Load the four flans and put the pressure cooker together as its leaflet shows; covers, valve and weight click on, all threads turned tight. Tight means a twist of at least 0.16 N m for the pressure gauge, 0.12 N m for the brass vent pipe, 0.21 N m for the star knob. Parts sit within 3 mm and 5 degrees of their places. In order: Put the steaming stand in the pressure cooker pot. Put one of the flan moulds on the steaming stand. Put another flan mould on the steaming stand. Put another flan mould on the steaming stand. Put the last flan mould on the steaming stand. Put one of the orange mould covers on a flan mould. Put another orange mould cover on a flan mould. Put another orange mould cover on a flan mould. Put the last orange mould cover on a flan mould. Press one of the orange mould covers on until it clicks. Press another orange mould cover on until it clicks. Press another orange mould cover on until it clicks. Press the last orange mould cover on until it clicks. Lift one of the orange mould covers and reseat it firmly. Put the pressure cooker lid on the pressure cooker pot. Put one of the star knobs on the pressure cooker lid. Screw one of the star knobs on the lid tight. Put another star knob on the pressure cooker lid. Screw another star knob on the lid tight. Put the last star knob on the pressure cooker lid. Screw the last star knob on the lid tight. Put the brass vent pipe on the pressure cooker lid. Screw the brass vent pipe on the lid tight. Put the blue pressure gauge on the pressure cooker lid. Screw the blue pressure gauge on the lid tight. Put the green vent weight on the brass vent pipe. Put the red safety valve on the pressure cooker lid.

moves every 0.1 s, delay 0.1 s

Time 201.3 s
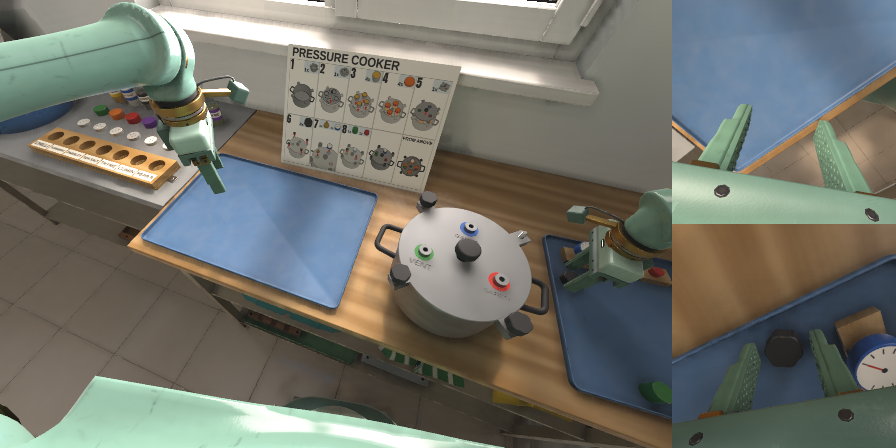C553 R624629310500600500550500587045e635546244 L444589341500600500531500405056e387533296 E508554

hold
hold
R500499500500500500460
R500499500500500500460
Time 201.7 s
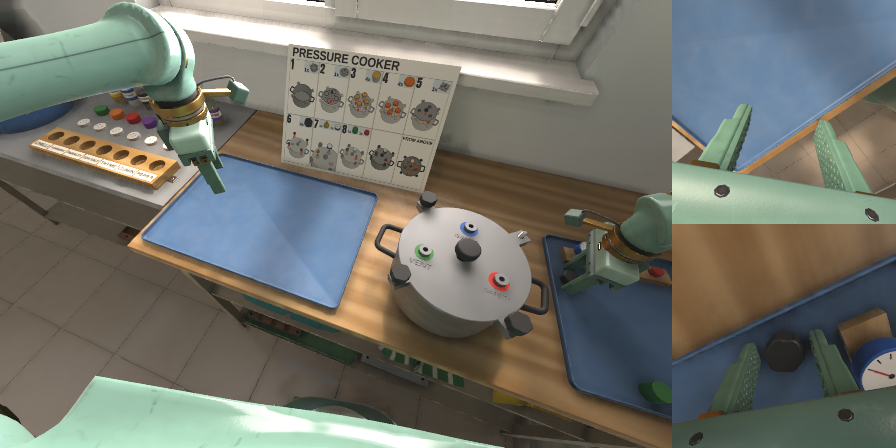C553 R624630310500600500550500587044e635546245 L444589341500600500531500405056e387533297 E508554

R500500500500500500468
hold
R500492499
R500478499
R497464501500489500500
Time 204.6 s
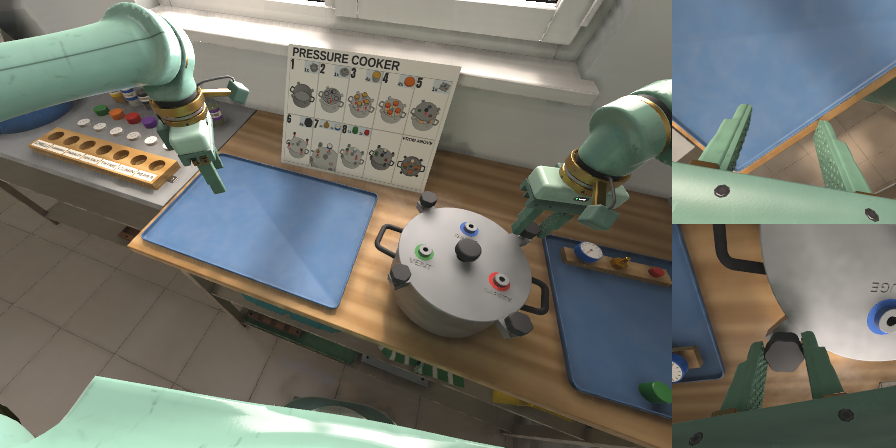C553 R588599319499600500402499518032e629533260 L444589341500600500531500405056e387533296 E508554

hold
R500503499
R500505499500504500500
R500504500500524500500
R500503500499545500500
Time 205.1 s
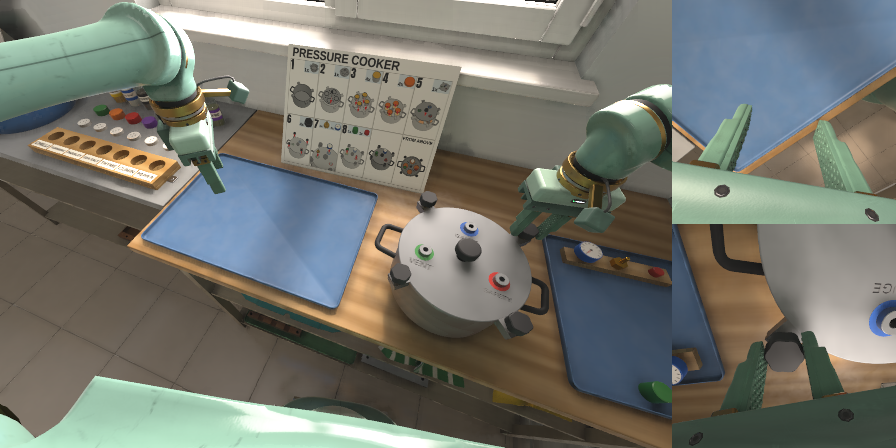C553 R588600320500600500402500520032e629534261 L444589341500600500531500405056e387533297 E508554

R500503500499556500500
R500503500499559500500
R500502500499559500500
R500502500499559500500
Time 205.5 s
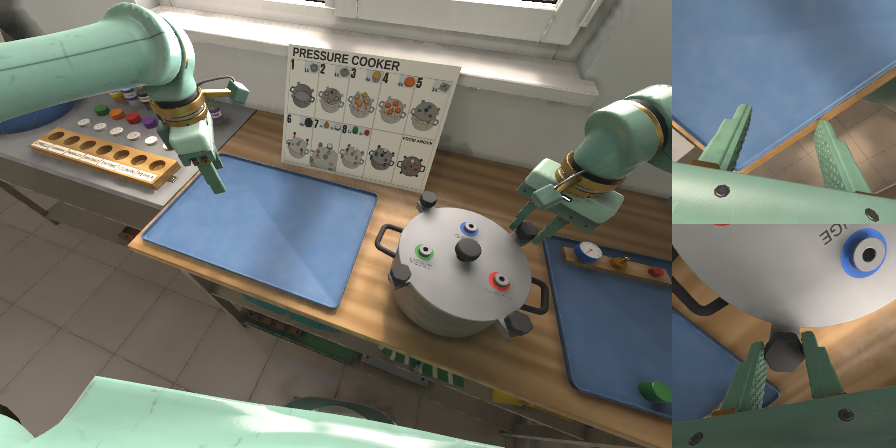C553 R588600320500600500442500581032e629536261 L444589341500600500531500405056e387533297 E508554

R500502500499558501500
R501502500499558501500
R501502500499558501500
R501502499498558501500
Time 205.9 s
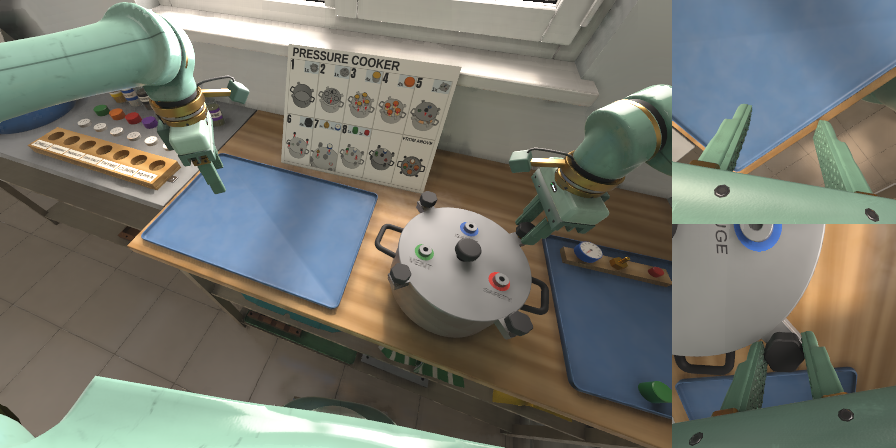C553 R588600320500600501525499597032e629540260 L444589341500600500531500405056e387533297 E508554

R501502499498559501500
R501502499498558501500
R501502499498558501500
R501502499498559501500
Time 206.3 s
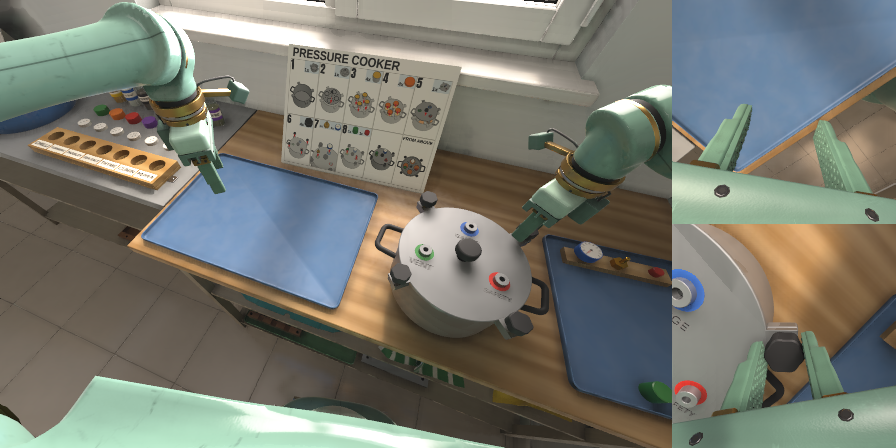C553 R588600320500600501590499544032e629543260 L444589341500600500531500405056e387533297 E508554

R501502499498559501500
R501501499499559501500
R501501499499559501500e500506499
R500501499499559501500
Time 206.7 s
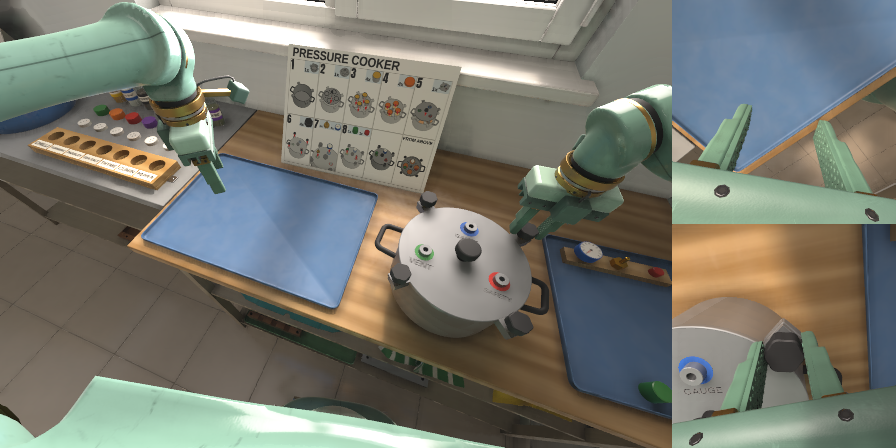C553 R588600320501600500592499460032e628547260 L444589341500600500531500405056e387533297 E508554

R500501499499557501500
R500501498500558501500
R500501499500558501500
R500501499499558501500
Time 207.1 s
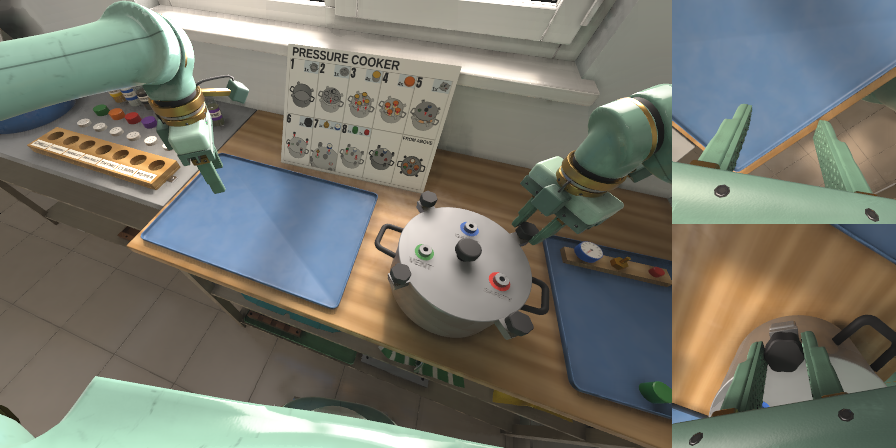C553 R588600320501600500528500404032e628550259 L444589341500600500531500405056e387533296 E508554

R500501499499559501500
R500501499499558501500
R500501499499558501500
R500501499499558501500
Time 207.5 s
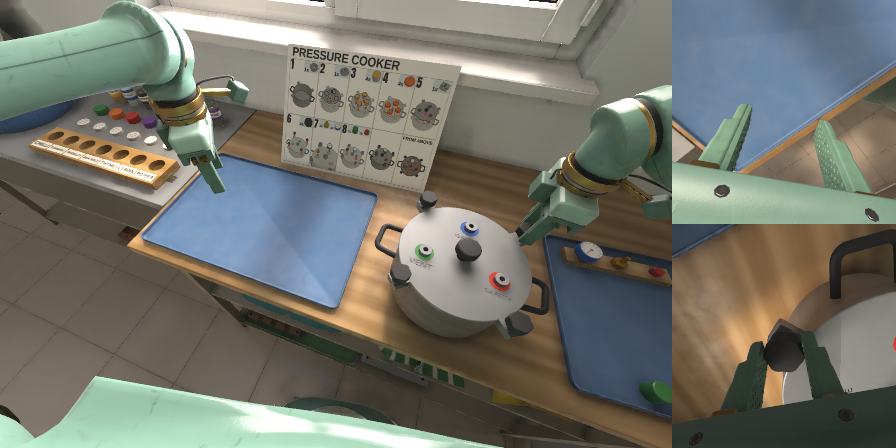C553 R588600320500600501445501416032e627554259 L444589341500600500531500405056e387533296 E508554

R500501499499559501500
R500501499499555501500
R501501500499534501500
R501501500499513501500
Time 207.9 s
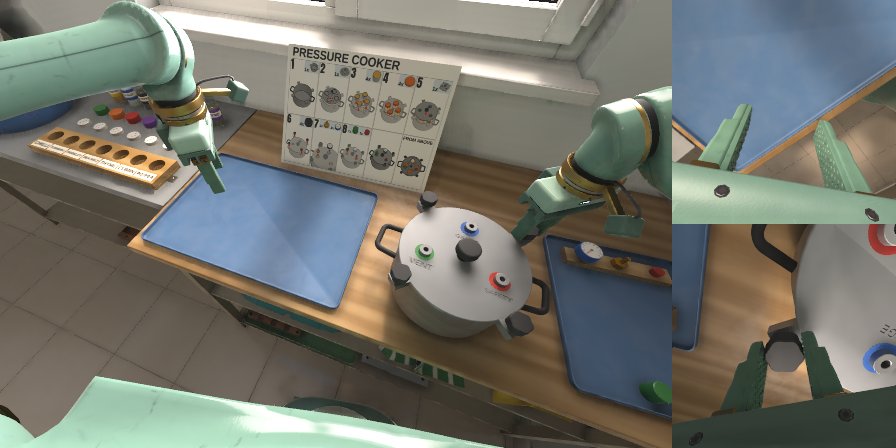C553 R588600319501600501401501485032e626559259 L444589341500600500531500405056e387533296 E508554

hold
hold
R501501500500494501514
R501501500500485501500
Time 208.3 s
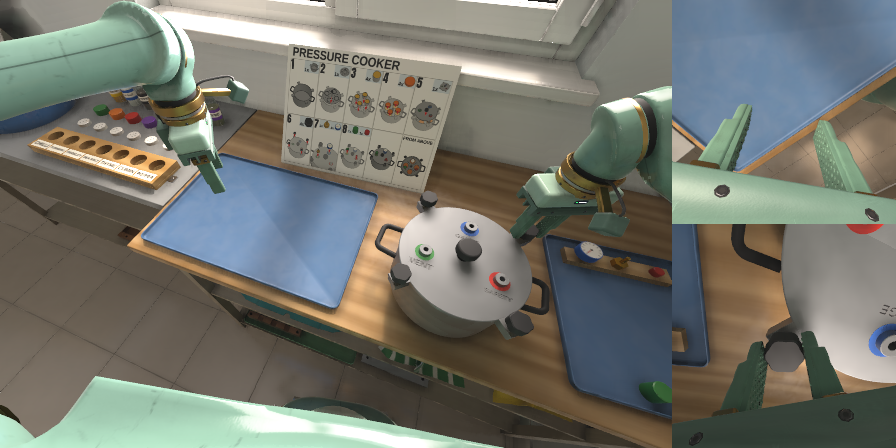C553 R588600320501600500400501497032e625560259 L444589341500600500531500405056e387533297 E508554

R501500500500467501500
R500499500500451501500
R500499499501444500500
R500499499501443500500
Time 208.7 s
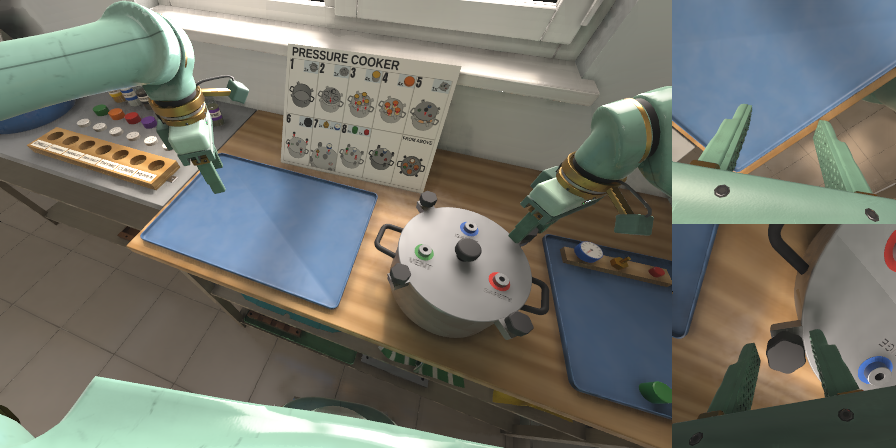C553 R588600320500600500412500452046e626557259 L444589341500600500531500405056e387533296 E508554

R500499500501442500500
R500499500501443500500
R500499500501442500500
R499499500501442500500
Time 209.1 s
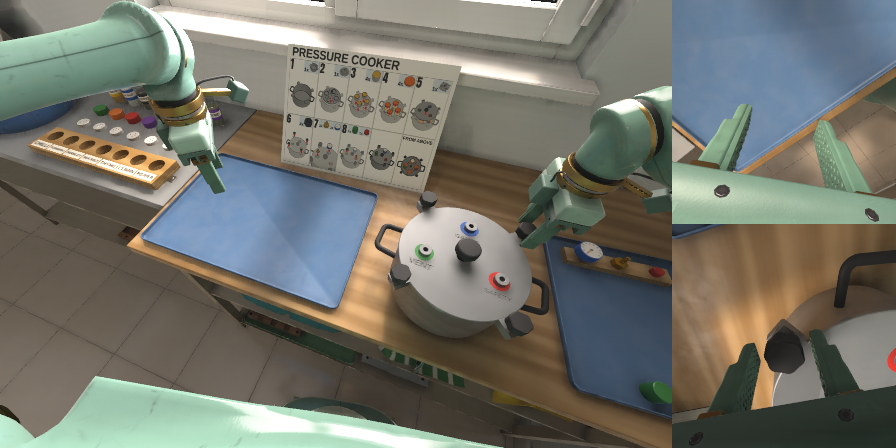C553 R588600320500600500479500402046e628552259 L444589341500600500531500405056e387533296 E508554

R500500500501443500500
R500500500501442499500
R500499500501443499500
R499499499501443500500
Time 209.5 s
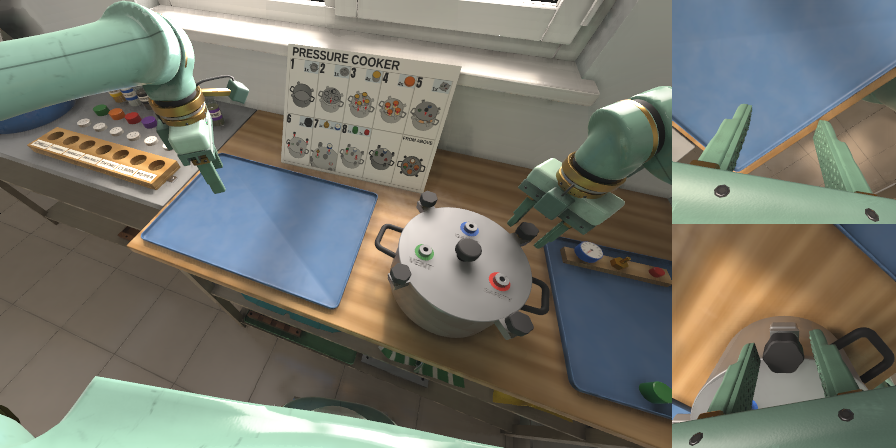C553 R588600320500600500562500421046e628548259 L444589341500600500531500405056e387533296 E508554

R500500499500443500500
R500499499500442500500
R499499500501442500500
R499500500501443500500
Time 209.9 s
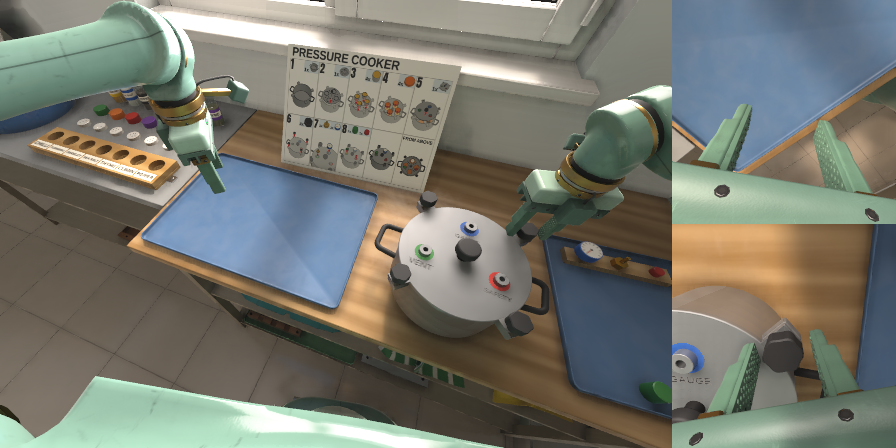C553 R588600320500600500600500497046e629544260 L444589341500600500531500405056e387533296 E508554

R500500499501443500500
R500499499501443500500
R500499499501443500500
R500499500500446500500
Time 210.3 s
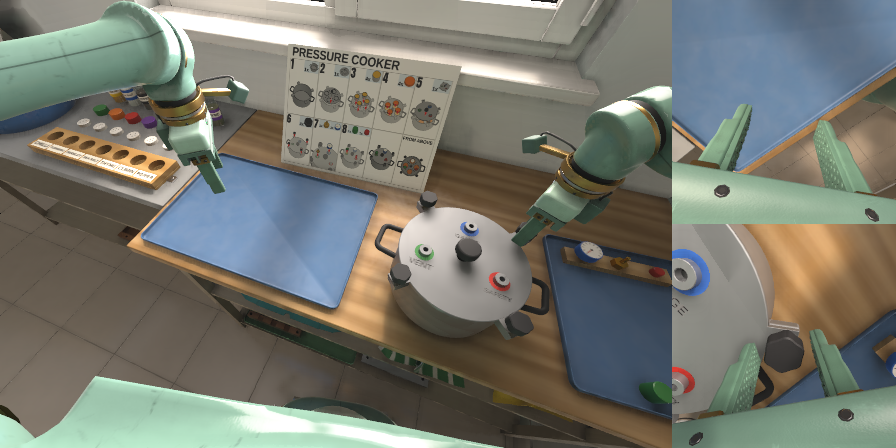C553 R588600320500600500568500573046e629541260 L444589341500600500531500405056e387533296 E508554

R500499500500467500500
R500500500500488500500
R500500499500498500500
hold
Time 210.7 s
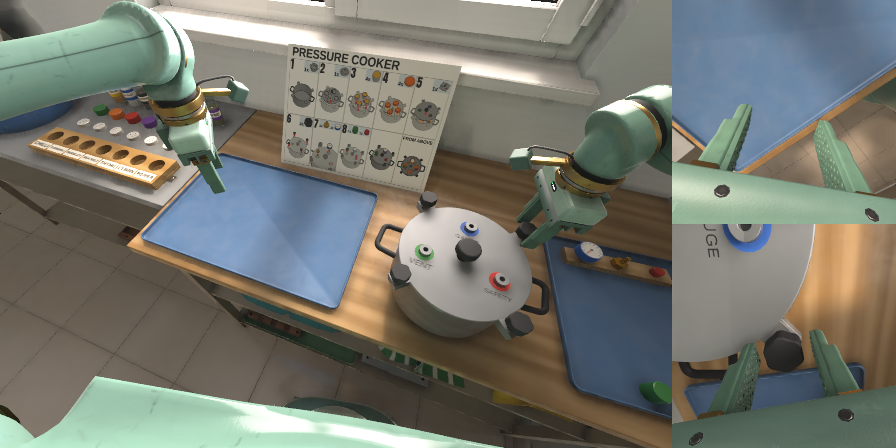C553 R588600320500600500522500598046e629539260 L444589341500600500531500405056e387533296 E508554

R500499499500502500460
R500500499500507500460
R500500500500515500463
R500500499500532500500
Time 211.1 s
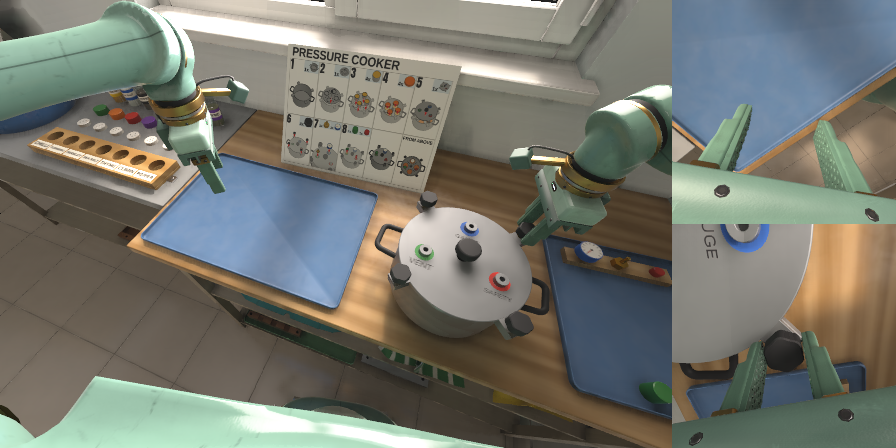C553 R588600320500600500526500597032e629539260 L444589341500600500531500405056e387533296 E508554

R500500499500549500500
R500500499499556500500
R500500499499559500500
R500500499499558501500
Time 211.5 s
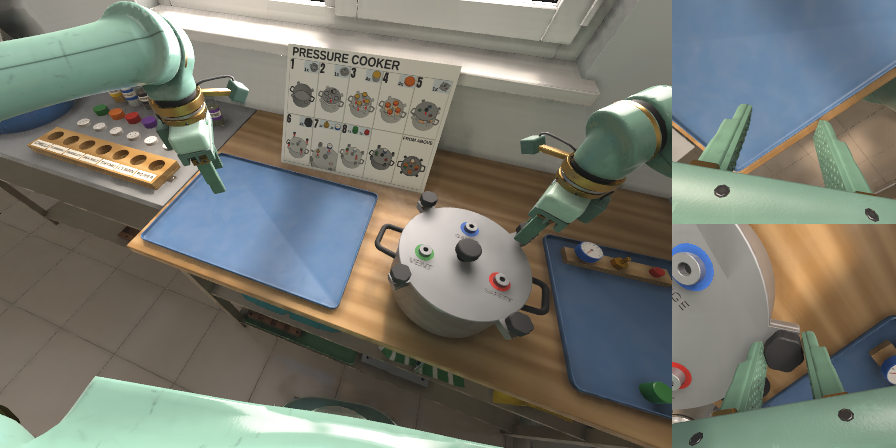C553 R588600320500600500579500562032e629541260 L444589341500600500531500405056e387533296 E508554

R500500499499558501500
R500500499499557501500
R500500499499558501500
R500500499499559501500
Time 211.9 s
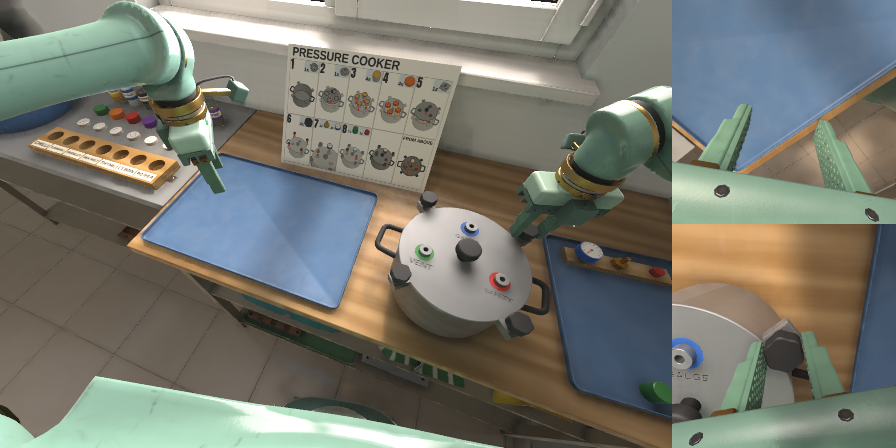C553 R588600320501600501598499480032e629545260 L444589341500600500531500405056e387533296 E508554

R500500499499558501500
R500500499499557501500
R500500499499558501500
R501500499499557501500
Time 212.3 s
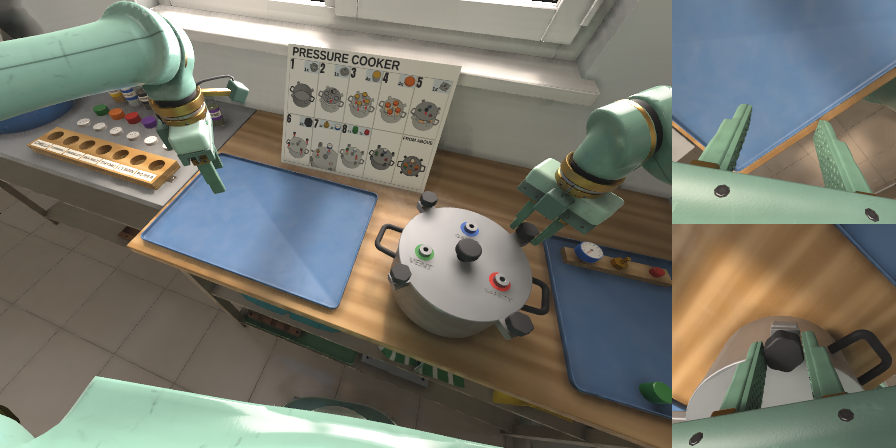C553 R588600320500600500547500412032e628549259 L444589341500600500531500405056e387533296 E508554

R501500499499557500500
R501500499499558500500
R501500499499559500500
R501500499499559500500
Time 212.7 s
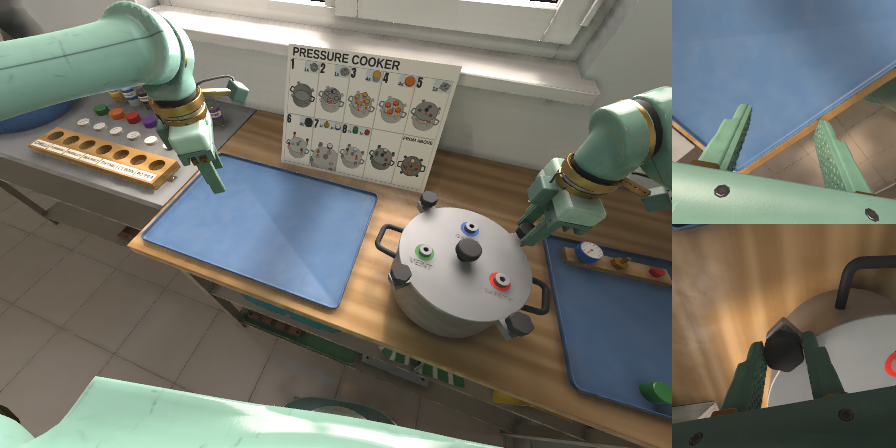C553 R588600320500600501464501407032e627553259 L444589341500600500531500405056e387533296 E508554

R501500499499558501500
R501500499499558501500
R501500499499554501500
R501500499499533501500
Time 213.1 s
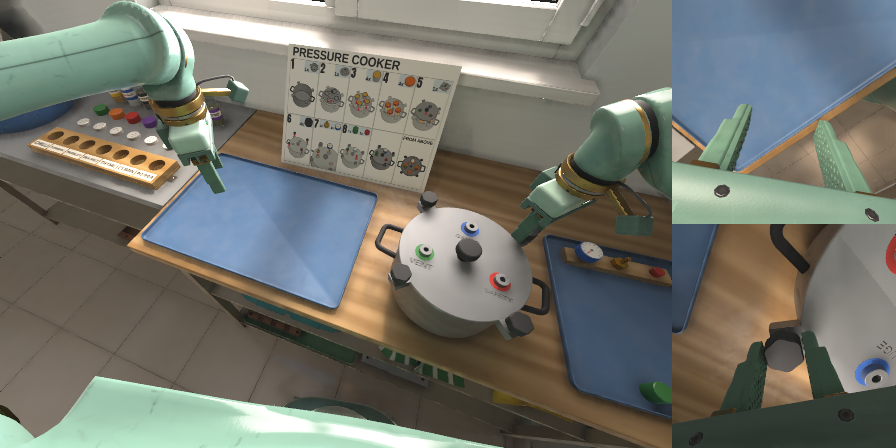C553 R588600320501600501405501469032e626559259 L444589341500600500531500405056e387533296 E508554

R501500499499512501500
hold
hold
R501500499500493501513
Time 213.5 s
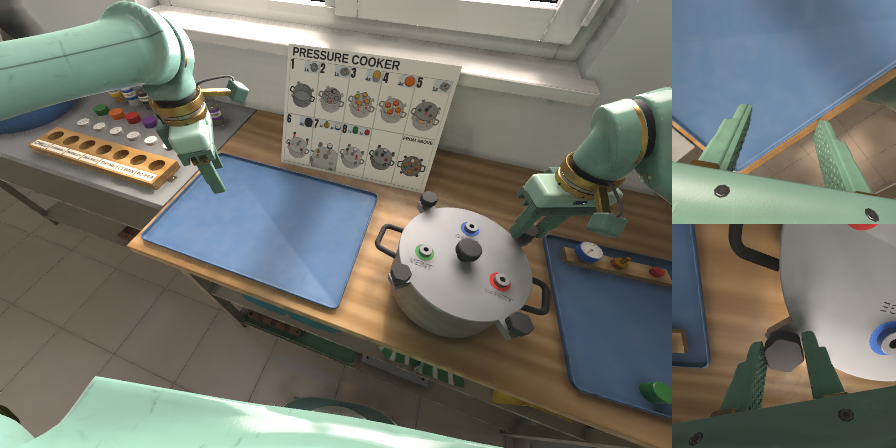C553 R588600320501600500400501498032e625560259 L444589341500600500531500405056e387533296 E508554

R501500499500484501500
R501500499500467501500
R500500500500451500500
R499499500501444500500
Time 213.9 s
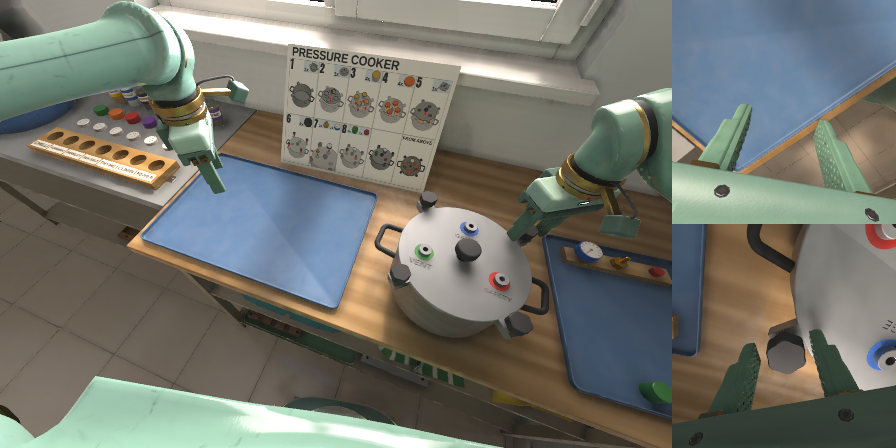C553 R588601320500600500404500472045e625559259 L444589341500600500531500405056e387533296 E508554

R499499500501443500500
R500499500501442500500
R500499500500444500500
R500499499501443500500
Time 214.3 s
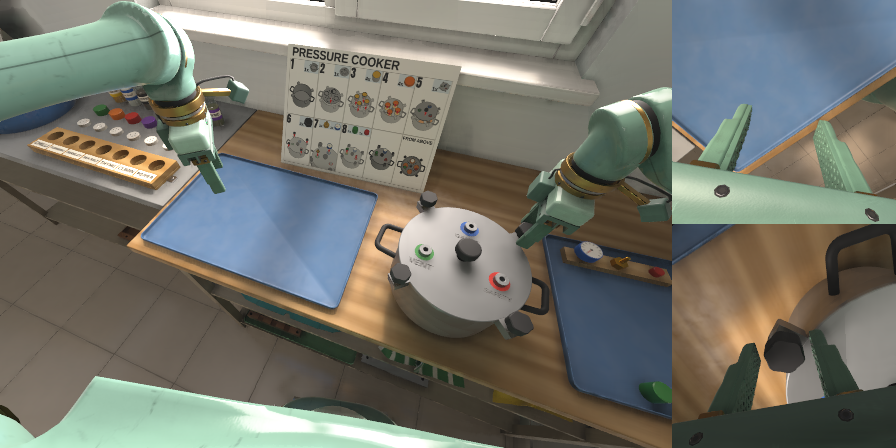C553 R588601320500600500458500409045e627554259 L444589341500600500531500405056e387533296 E508554

R500499499501442500500
R500499499501443500500
R500500500501443500500
R499500500501443500500
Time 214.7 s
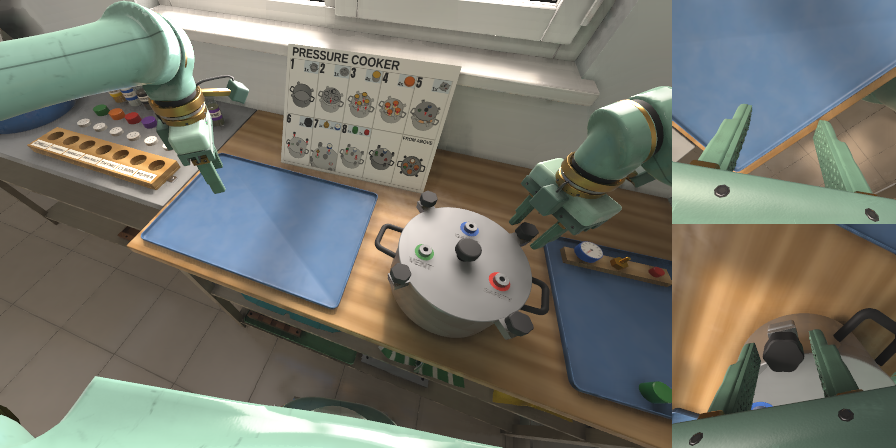C553 R588600320500600500541500409045e628549259 L444589341500600500531500405056e387533296 E508554

R500499500501443500500
R500499499501442500500
R500499499501442500500
R500499500501443500500
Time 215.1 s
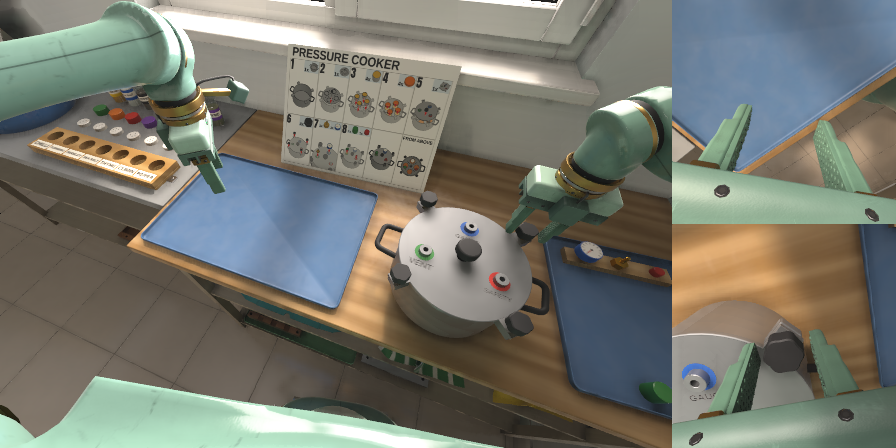C553 R588601320500600500596500472045e629545260 L444589341500600500531500405056e387533296 E508554

R500499500501443500500
R500499499501443500500
R500499499501442500500
R500500500501442500500
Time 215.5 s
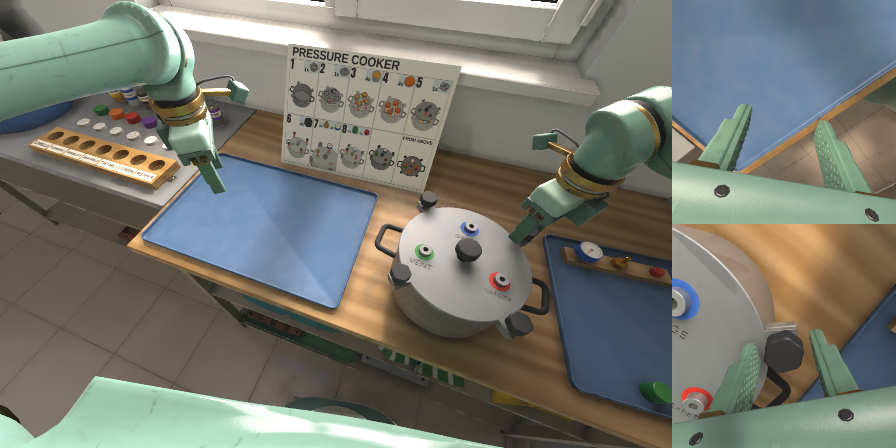C553 R588600320500600500584500554045e629542260 L444589341500600500531500405056e387533296 E508554

R499500500501446500500
R499499500500466500500
R500499499500488500500
hold
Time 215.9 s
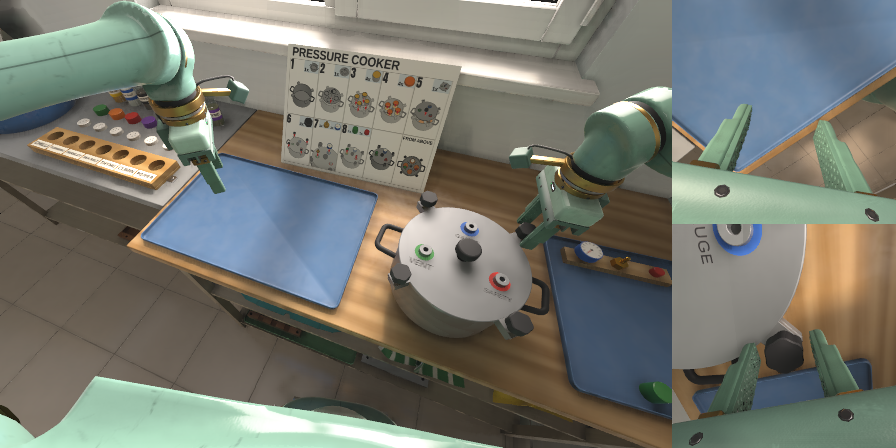C553 R588600320500600500527500596045e629539260 L444589341500600500531500405056e387533296 E508554

hold
R500500500500506500460
R500500500500515500460
R500499500500533500460
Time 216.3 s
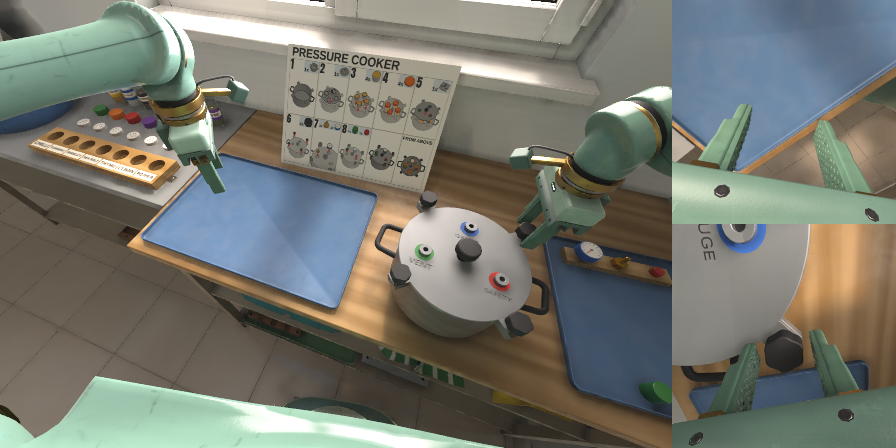C553 R588600320500600500529500596043e629539260 L444589341500600500531500405056e387533296 E508554

R500499500499549500490
R500499500499556500490
R500499500499557500490
R500499500499557501500
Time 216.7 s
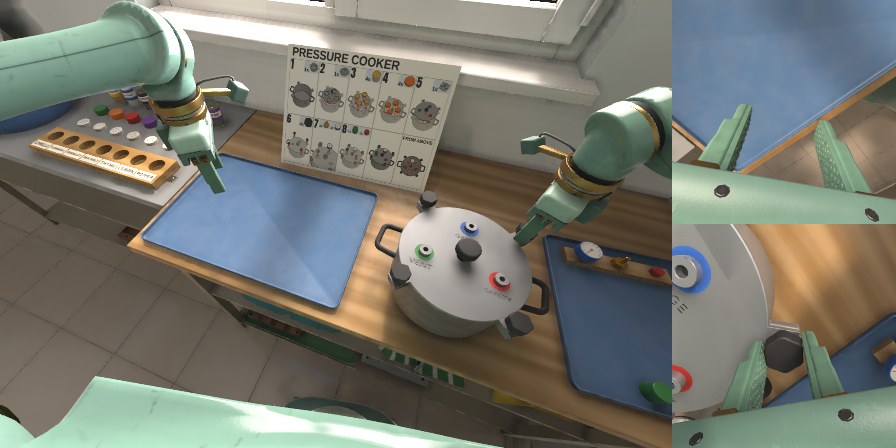C553 R588601320500600500580500560032e629542260 L444589341500600500531500405056e387533296 E508554

R500499500499557501500
R500499500499558501500
R500499500499557501500
R500499500499557501500
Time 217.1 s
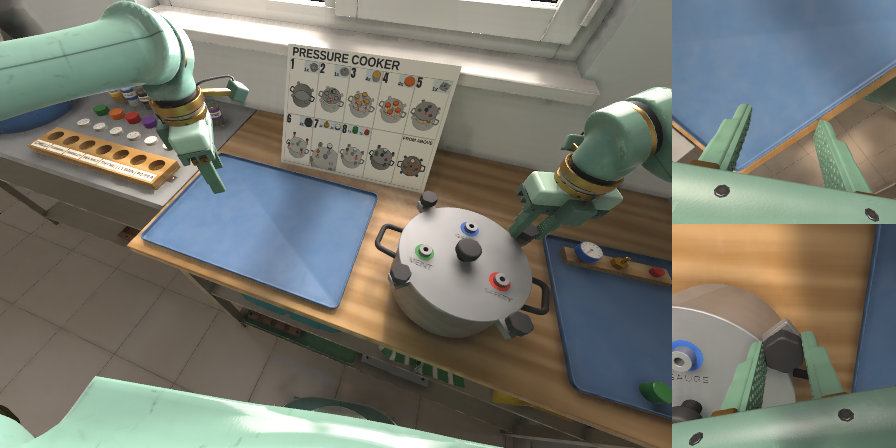C553 R588601320501600500598499478032e628545260 L444589341500600500531500405056e387533296 E508554

R500499500500557501500
R500499500500557501500
R501499500500556501500
R501499500499557500500
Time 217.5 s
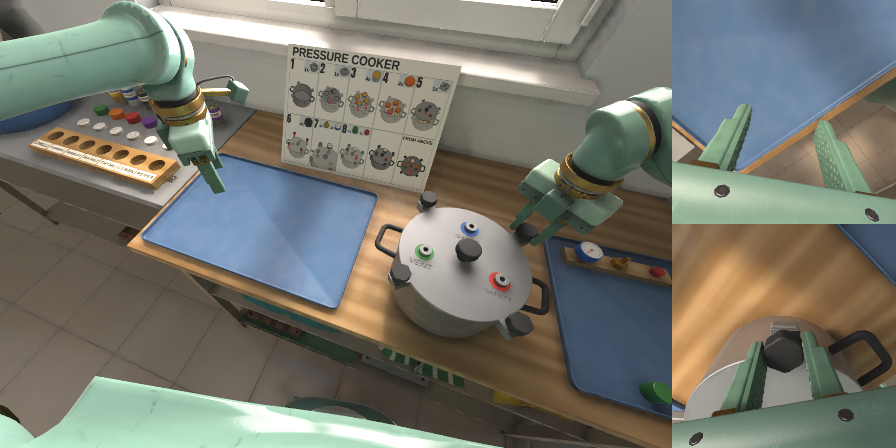C553 R588601320500600500548500412032e628549259 L444589341500600500531500405056e387533296 E508554

R501499500499557500500
R501500500499557500500
R501500499499557501500
R501500499499558501500
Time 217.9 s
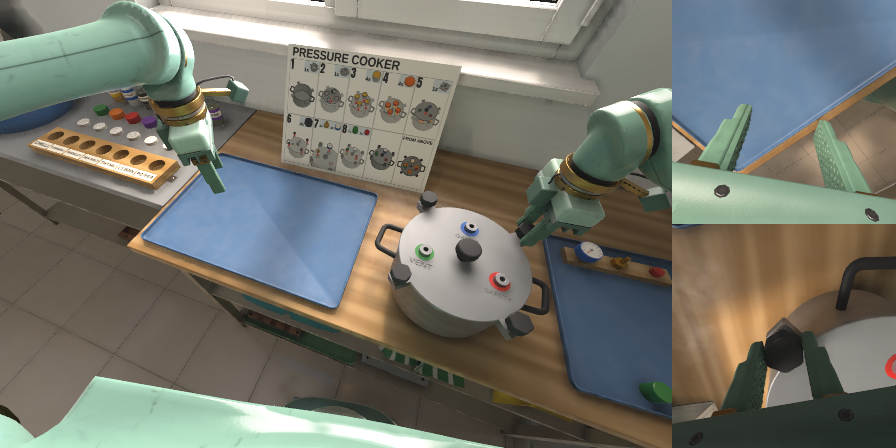C553 R588601320500600501465501406032e627554259 L444589341500600500531500405056e387533296 E508554

R501500499499557501500
R501500499498558501500
R501500499498553501500
R501500499499533502500
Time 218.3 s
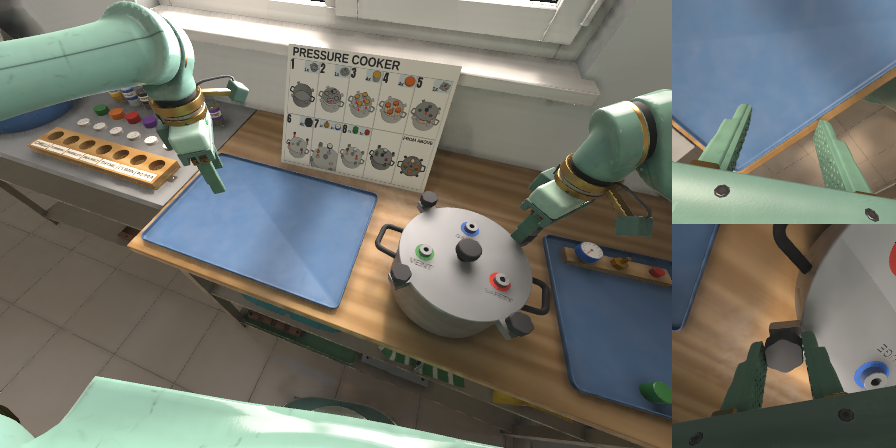C553 R588601320501600501406501466032e626559259 L444589341500600500531500405056e387533296 E508554

hold
hold
hold
R501500499500493501513
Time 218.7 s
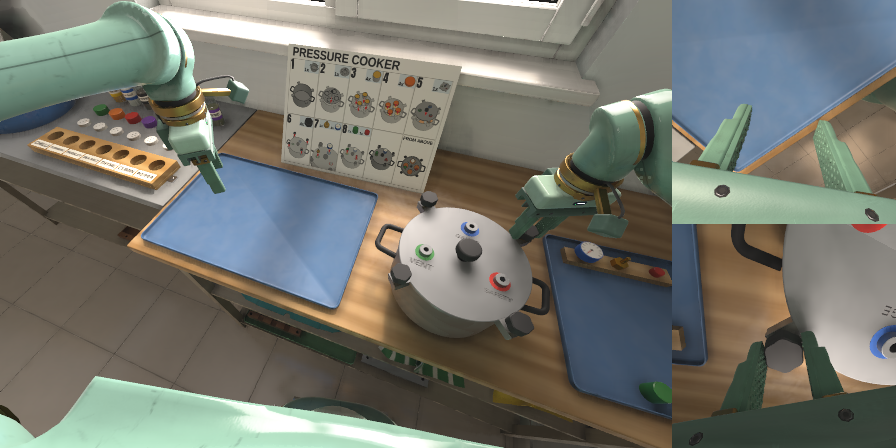C553 R588601320501600500400501495032e625560259 L444589341500600500531500405056e387533296 E508554

R501500499500484501500
R500499499500467501500
R499499500500452501500
R499499500500445500500
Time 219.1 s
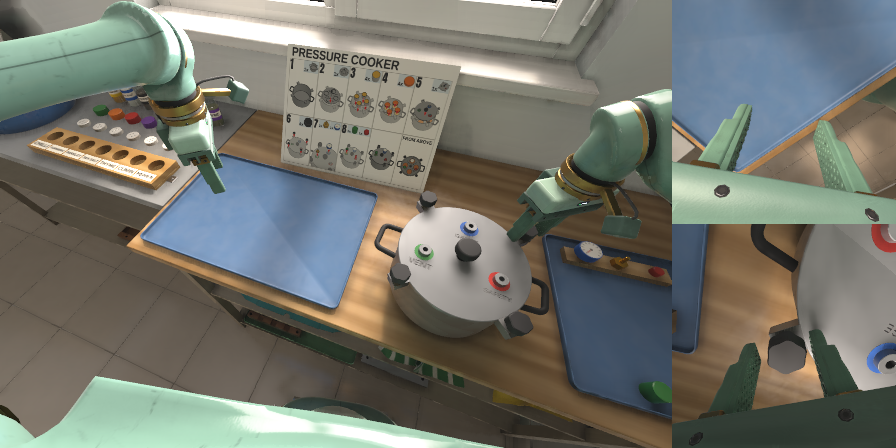C553 R588601320500600500405500469045e625559259 L444589341500600500531500405056e387533296 E508554

R500499499501444500500
R500499499501443500500
R499500499501443500500
R500500500501443500500
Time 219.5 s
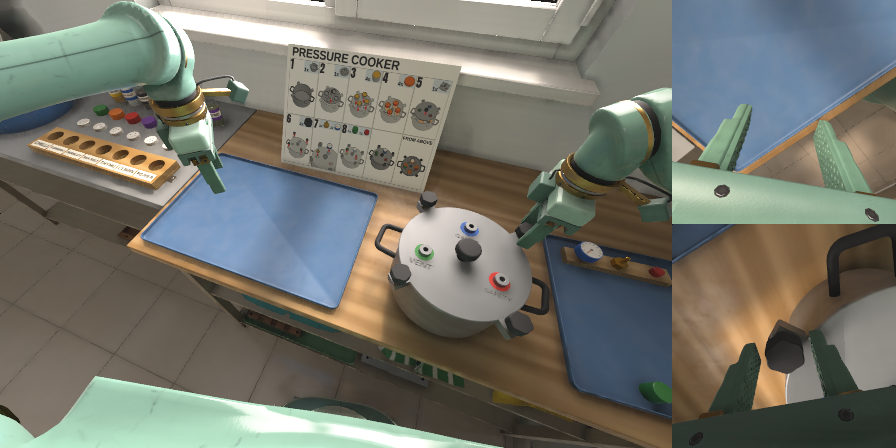C553 R588601320500600500459500409045e627554259 L444589341500600500531500405056e387533296 E508554

R500499500501444500500
R500499499501443500500
R500499499501444500500
R500499500501444500500
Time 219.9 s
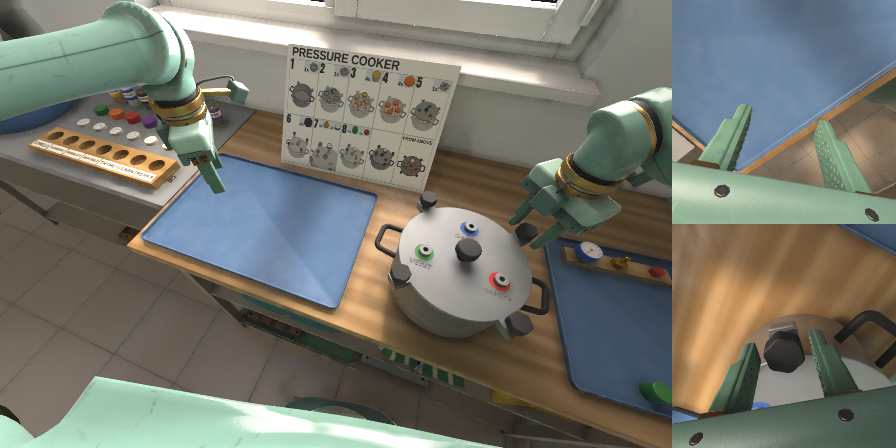C553 R588601320500600500543500410045e628549259 L444589341500600500531500405056e387533296 E508554

R500499500501443499500
R500499500501443499500
R500499499501444500500
R500500499501443500500
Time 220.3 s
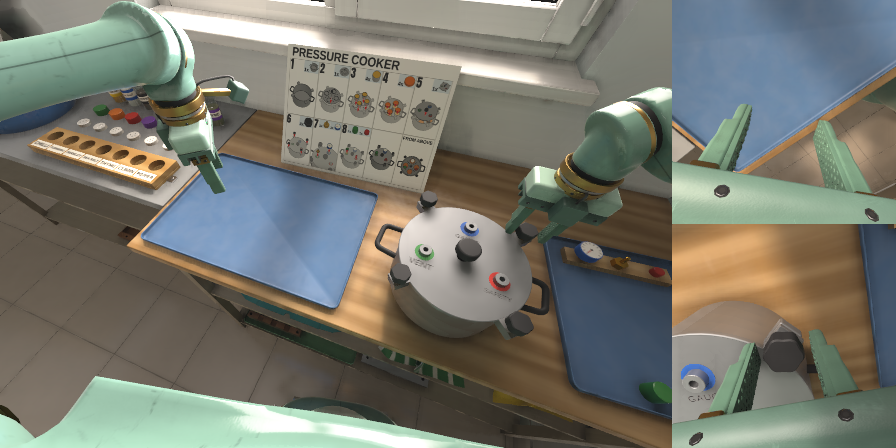C553 R588601320500600500596500472045e628545260 L444589341500600500531500405056e387533296 E508554

R499500499501443500500
R499499500500443500500
R500499500500443500500
R500499500501444500500
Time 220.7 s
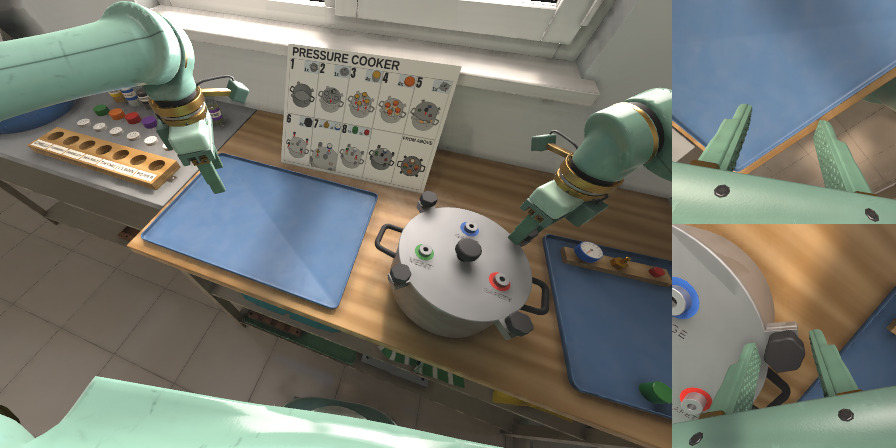C553 R588601320500600500584500555045e629542260 L444589341500600500531500405056e387533296 E508554

R500499499501443500500
R500499499501443500500
R500500500500446500500
R500500500500467500500
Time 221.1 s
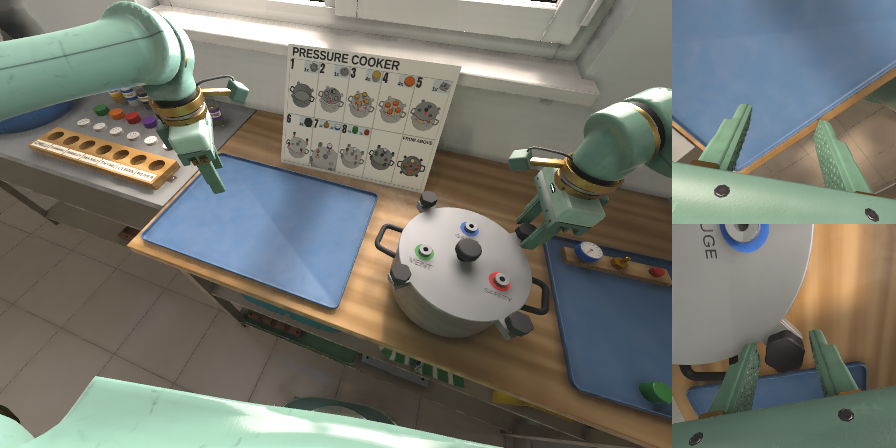C553 R588601320500600500514500599045e629539260 L444589341500600500531500405056e387533296 E508554

R500499500500489500500
R500499499
R500499499500500500500
hold
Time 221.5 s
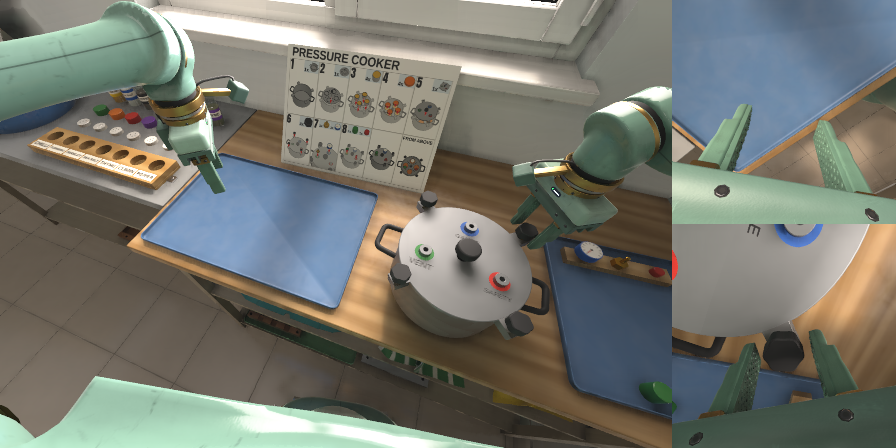C553 R588601320500600500484500599045e629538261 L444589341500600500531500405056e387533296 E508554

hold
R500500500500507500460
R500500500500516500460
R500500499500532500468
R500500499500548500500
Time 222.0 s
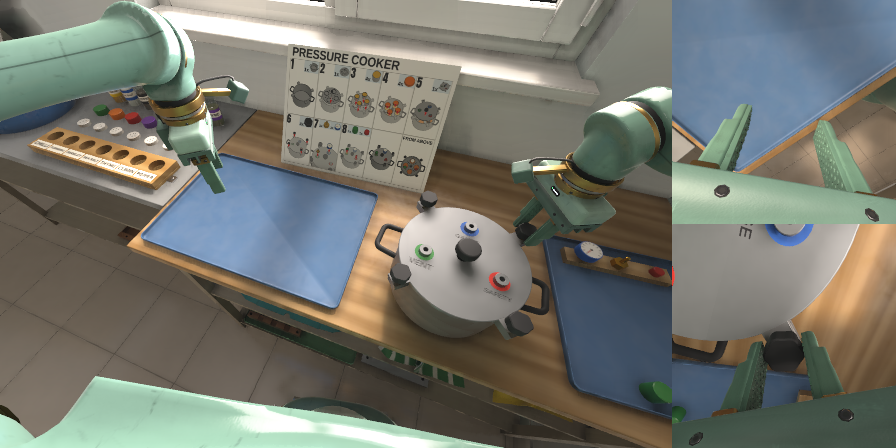C553 R588601320500600500495500600032e629538261 L444589341500600500531500405056e387533297 E508554

R500500500499556500500
R500500500499557501500
R500500500499557501500
R500500499499557501500
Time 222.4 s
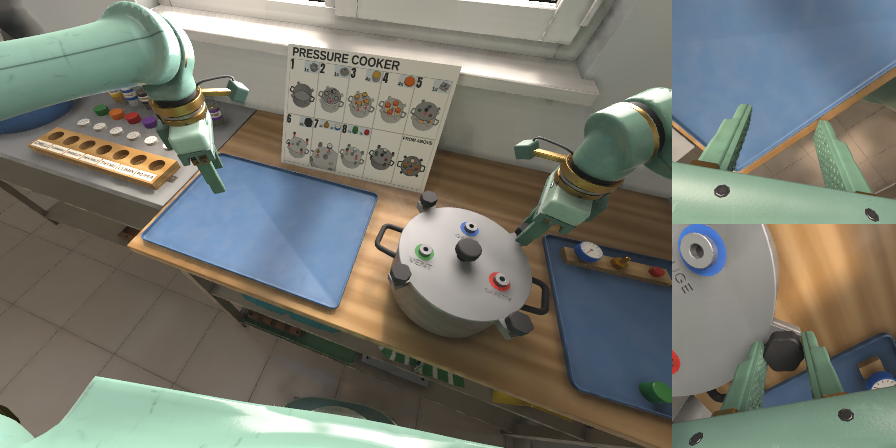C553 R588601320500600501567499575032e629541260 L444589341500600500531500405056e387533297 E508554

R500500500499557501500
R500500500499556501500
R500500500499557502500
R500500500499558502500
